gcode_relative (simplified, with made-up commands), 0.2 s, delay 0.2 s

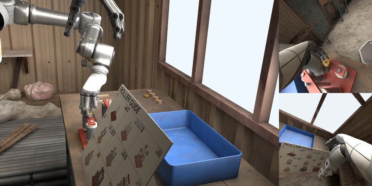R 595 -374 470, 0 0 -100, 100 -7 0, 104, tips 9 -10 133, 25 112 135, 7 113 135, -11 113 131. L 526 -73 125, 0 2 -100, 26 97 2, 23, tips 16 -32 134, 25 -71 136, 7 -70 135, -11 -46 61. Base. Camera 715 -1088 569, 0 94 -33, 100 1 4

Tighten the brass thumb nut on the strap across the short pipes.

T2 G91 G1 X-0.3 Y-0.8 Z0.4 A0.1 B0.2 C-22.9 S7.9
